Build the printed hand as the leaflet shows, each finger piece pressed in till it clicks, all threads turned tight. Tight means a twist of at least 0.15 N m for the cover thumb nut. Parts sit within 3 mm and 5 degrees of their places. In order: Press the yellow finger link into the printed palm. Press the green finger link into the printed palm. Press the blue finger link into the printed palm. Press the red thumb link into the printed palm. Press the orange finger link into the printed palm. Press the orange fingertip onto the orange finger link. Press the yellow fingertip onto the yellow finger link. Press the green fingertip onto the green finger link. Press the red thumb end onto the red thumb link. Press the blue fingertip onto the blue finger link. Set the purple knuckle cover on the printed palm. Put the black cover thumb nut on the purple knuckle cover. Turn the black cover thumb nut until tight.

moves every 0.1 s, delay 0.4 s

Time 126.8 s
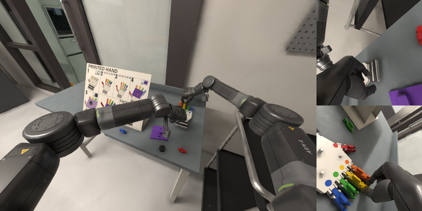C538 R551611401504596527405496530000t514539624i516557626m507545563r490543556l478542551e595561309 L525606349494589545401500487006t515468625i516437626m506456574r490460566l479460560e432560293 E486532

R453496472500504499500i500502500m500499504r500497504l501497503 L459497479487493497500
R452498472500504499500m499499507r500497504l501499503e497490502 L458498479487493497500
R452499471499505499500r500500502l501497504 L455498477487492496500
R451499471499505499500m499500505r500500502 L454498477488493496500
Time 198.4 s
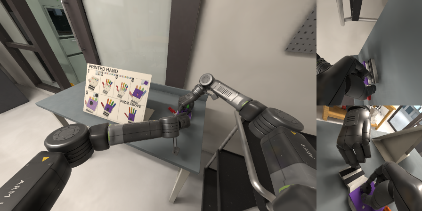C538 R543608369500600500401500485014t514525624i515564625m506543573r490540565l479539558e599565307 L531611353484569570403501477005t515468625i515438626m506456574r490460566l479460560e440571293 E486532

R500499499500542500500t504522493i504479492m500500497l500500498e512490490
R499500499500542501500m500500497r500501497l500500498
R499500499500542501500m500500497l500501498
R499499499500541500500r500501498l500501498
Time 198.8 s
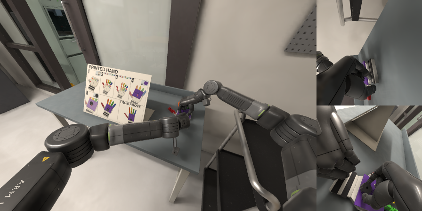C538 R543609370501600500411501545013t514526624i515564625m506543569r490540561l479540555e610563299 L531612353484569570403501477005t515468625i515438625m506456574r490460566l479460560e439572293 E486532

R499499499500528500500
R499499499500511500500t505522494m500501499r500501499
R499499499
Rt506519495i502482494m500501499r500501499
